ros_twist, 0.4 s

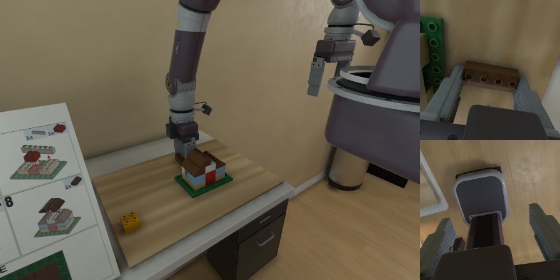R 331 -115 228, 0 0 -100, 0 -100 0, 94. L 497 242 26, -1 0 -100, 100 2 -1, 63. Base. Camera -39 471 379, 77 -45 -45, -51 -86 1

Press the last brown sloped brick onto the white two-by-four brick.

right_twist: {linear: {x: 0.001, y: 0.000, z: 0.000}, angular: {x: 0.00, y: 0.00, z: 0.00}}
right_gripper: {position: 0.094}
left_twist: {linear: {x: -0.002, y: -0.001, z: 0.078}, angular: {x: 0.00, y: 0.00, z: 0.01}}
left_gripper: {position: 0.045}
cmd_vel: {linear: {x: 0.000, y: 0.000}, angular: {z: 0.000}}
